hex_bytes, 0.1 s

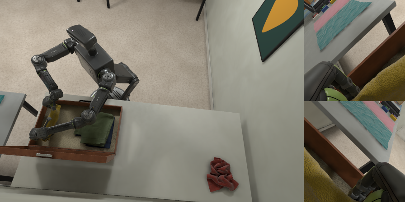R -653 1418 598, 1 100 2, -100 1 -8, 8, tips 10 25 124, 21 48 125, 3 50 126, -12 47 121, -28 88 110. L -675 1414 375, 0 100 1, 97 0 -23, 7, tips 25 -28 124, 22 -51 126, 5 -47 125, -12 -47 122, -28 -49 109. Base. Camera 1516, 9 90 44, 99 -10 0

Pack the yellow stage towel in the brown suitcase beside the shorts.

80080080084280D7FEFFF8008008008008008008008008008008008008008008008068088067B080A7FFFF9800800800800800800800800800800800800800800800800800800
